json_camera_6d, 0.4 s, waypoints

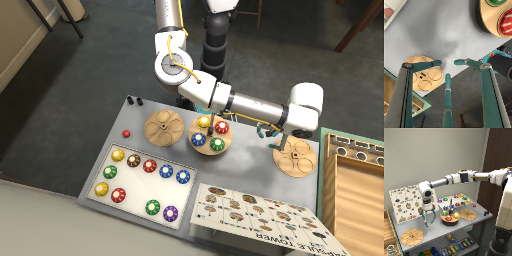R 302 42 840, 0 40 92, -11 -91 39, 40, tips 0 -26 199, 23 13 199, -23 13 200. Base. Camera 879, -1 -41 -91
{"arm": {"position": [0.302, 0.042, 0.840], "rotation": [-0.994, 0.103, -0.048, -0.113, -0.913, 0.392], "gripper": 0.040, "thumb": [0.000, -0.026, 0.199], "index": [0.023, 0.013, 0.199], "middle": [-0.023, 0.013, 0.200]}, "base": [0.000, 0.000, 0.000]}

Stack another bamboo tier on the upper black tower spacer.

{"arm": {"position": [0.424, 0.097, 0.861], "rotation": [-0.890, 0.417, -0.186, -0.457, -0.809, 0.370], "gripper": 0.040, "thumb": [0.000, -0.026, 0.199], "index": [0.022, 0.013, 0.199], "middle": [-0.023, 0.013, 0.200]}, "base": [0.000, 0.000, 0.000]}
